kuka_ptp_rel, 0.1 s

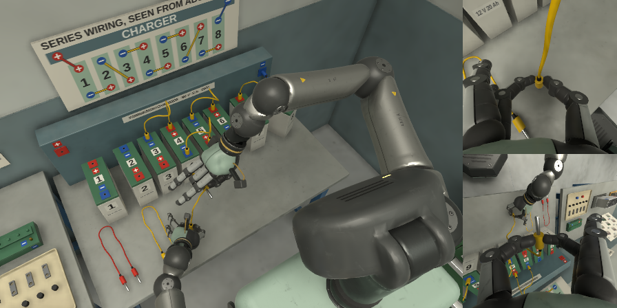R joints 99 30 -79 119 -69 12 95, 432 49 1167, 1 50 -87, -1 87 50, 9, tips 0 -15 128, 23 83 143, 0 11 130, -23 80 145. L joints -10 12 -13 105 -30 -42 96, 506 78 800, 58 -43 -69, -65 -75 -8, 9, tips 0 13 144, 23 -83 143, 0 -14 145, -23 -82 143. Torso joints 812. Base. Camera 48 217 1918, 48 -31 -82, -51 -86 2

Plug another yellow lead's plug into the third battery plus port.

R: PTP_REL {A1 -1.85, A2 2.05, A3 -0.39, A4 0.51, A5 2.37, A6 -1.83, A7 -4.64}
R: GRIP(0.0)
R: SET_middle({middle_x 0.0, middle_y -1.2, middle_z -0.6})
L: PTP_REL {A1 0.20, A2 0.45, A3 0.45, A4 2.28, A5 -1.37, A6 -1.64, A7 2.24}
L: GRIP(0.0)
L: SET_index({index_x 0.0, index_y 1.2, index_z 0.5})
L: SET_ring({ring_x 0.0, ring_y 1.0, ring_z 0.2})
